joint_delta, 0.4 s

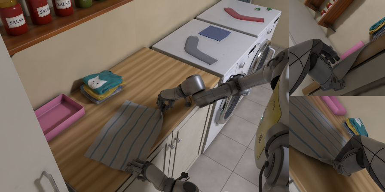R joints 20 36 -45 131 5 -92 51, 533 -177 42, 9 -9 -99, 99 12 8, 0, tips 19 53 130, 17 64 136, 5 56 132, -11 56 131. L joints 2 38 -52 104 -79 -51 109, 530 168 -8, 81 -3 -59, -59 5 -81, 57, tips 13 -14 134, 25 -87 135, 6 -87 135, -11 -87 131. Torso joints 768. Base. Camera 265 660 915, 31 -68 -67, -91 -41 0

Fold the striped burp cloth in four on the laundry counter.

R500500500500500499500500t502524486i504475490m501495497r500500500 L501501502505507501492487t501494500i500508500m500508500r500508500 B500500500
